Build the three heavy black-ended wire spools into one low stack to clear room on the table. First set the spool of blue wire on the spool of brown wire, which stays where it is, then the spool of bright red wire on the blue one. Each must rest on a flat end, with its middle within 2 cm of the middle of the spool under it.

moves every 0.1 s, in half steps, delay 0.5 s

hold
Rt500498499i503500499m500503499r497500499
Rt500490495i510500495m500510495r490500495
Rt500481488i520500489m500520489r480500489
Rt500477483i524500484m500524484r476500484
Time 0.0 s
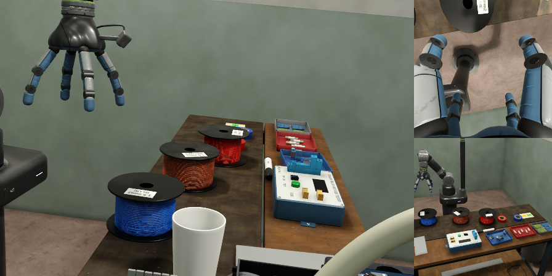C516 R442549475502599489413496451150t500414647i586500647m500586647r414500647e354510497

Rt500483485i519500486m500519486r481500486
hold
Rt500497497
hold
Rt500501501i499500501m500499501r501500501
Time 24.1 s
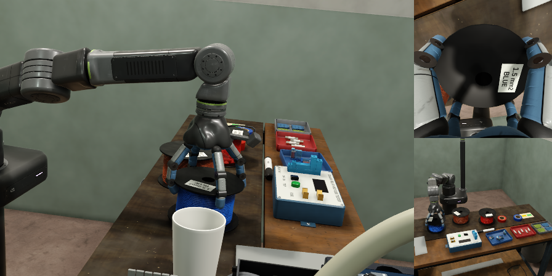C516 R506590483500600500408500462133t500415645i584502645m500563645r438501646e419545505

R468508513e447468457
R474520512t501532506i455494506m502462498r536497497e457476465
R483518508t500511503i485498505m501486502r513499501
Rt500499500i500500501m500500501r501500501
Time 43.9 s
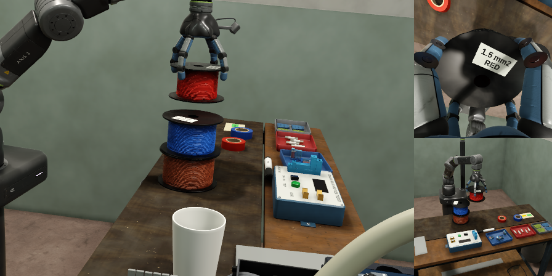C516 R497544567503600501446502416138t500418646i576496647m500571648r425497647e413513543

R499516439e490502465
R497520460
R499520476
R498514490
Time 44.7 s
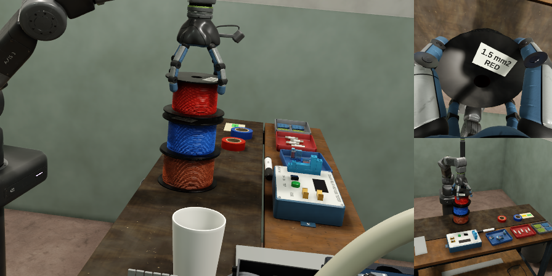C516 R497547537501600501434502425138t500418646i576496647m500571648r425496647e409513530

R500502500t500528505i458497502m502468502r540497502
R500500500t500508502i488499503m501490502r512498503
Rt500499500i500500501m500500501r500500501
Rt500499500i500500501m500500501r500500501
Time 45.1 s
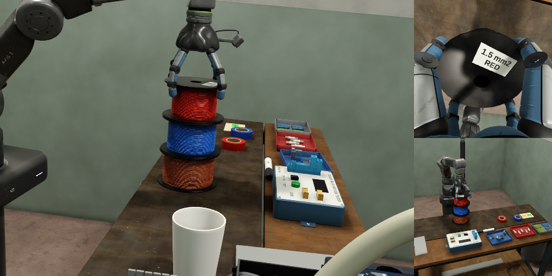C516 R497549536502600501434502425138t500418646i576496647m500571648r425496647e408513528

Rt500500501i499500501m500499501r501500501
Rt500500501i499500501m500499501r501500501
Rt500497500i503501501m500506501r497500501
Rt500492496i511503497m500516496r489502497
Rt500488492i516504492m500521491r483503492
Rt500493495m500514493
Rt500498499i505501496m500506496r494502496
Rt500502501i500500499m500500499
Ri498500501
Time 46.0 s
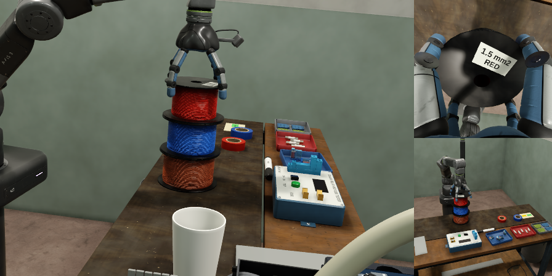C516 R497549536502600501434502425150t500412645i584496647m500579648r418497647e408513528

R498488500500500498500
R496466499499500496500
R489434498499500488500
R481406498501500479500
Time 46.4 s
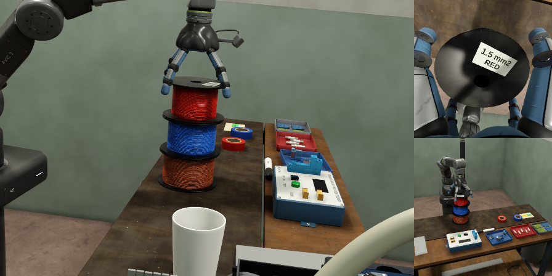C516 R496549536501600501434502425150t500402639i598500640m500597641r403500640e408513528

R471388498502500473500e439458493
R462382496501498469500e427454484
R458392497502498471500e426460480
R458410497501498475500e432466479
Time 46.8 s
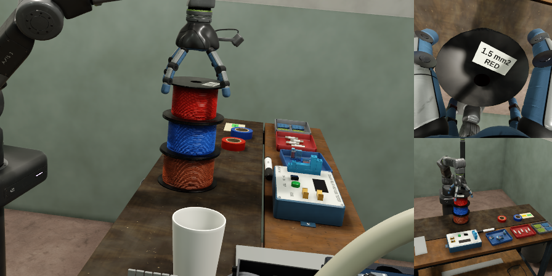C516 R496548536502600501434502425150t500404640i596500641m500596641r404500640e408512528

R467436499500500482500e449478483
Re469488491
hold
hold
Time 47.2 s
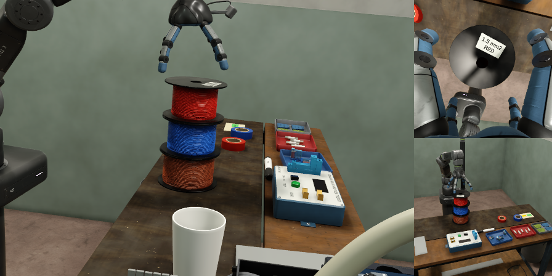C516 R494535535512599501435509425150t500404640i596500641m500596641r404500640e401507528

hold
hold
hold
hold
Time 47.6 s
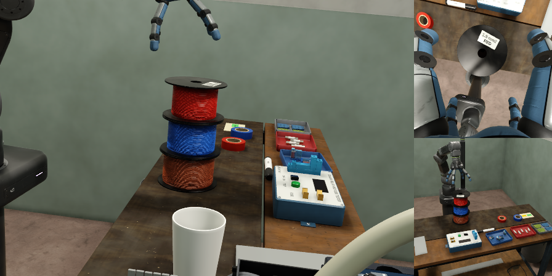C516 R488521535525597502437518424150t500404640i596500641m500596641r404500640e392503525

hold
hold
hold
hold
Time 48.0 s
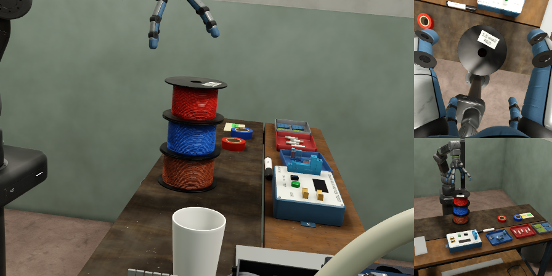C516 R488521535526597502437518424150t500404640i596500641m500596641r404500640e391502525

hold
hold
hold
hold
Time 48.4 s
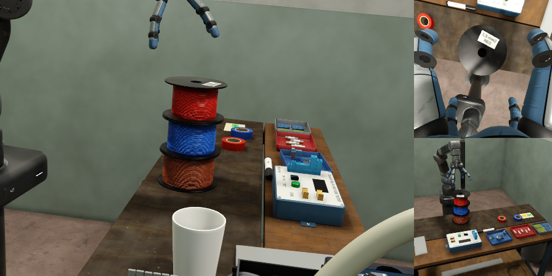C516 R488521535526597502437518424150t500404640i596500641m500596641r404500640e391502525

done
